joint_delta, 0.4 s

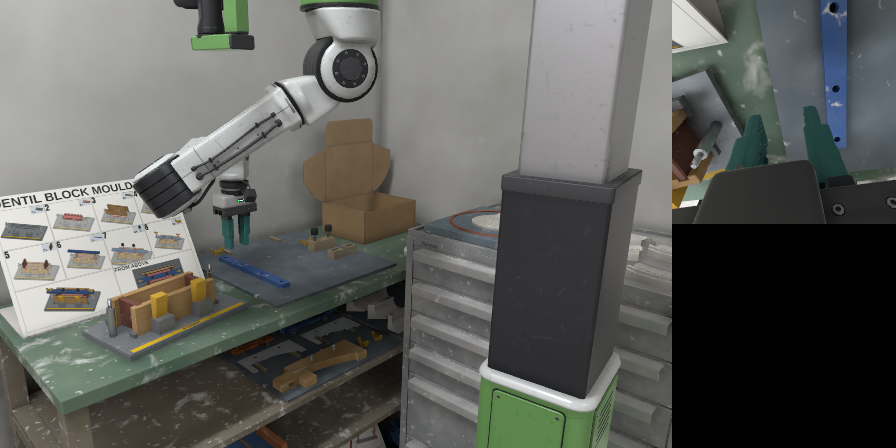R joints -57 58 97 113 -57 -97 -49, 689 -47 118, 0 0 -100, -11 -99 -1, 34. Torso joints 574. Base. Camera -297 795 515, 60 -75 -27, -78 -62 0

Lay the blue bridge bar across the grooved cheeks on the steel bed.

R601455502426546530479500 T501 B500500500
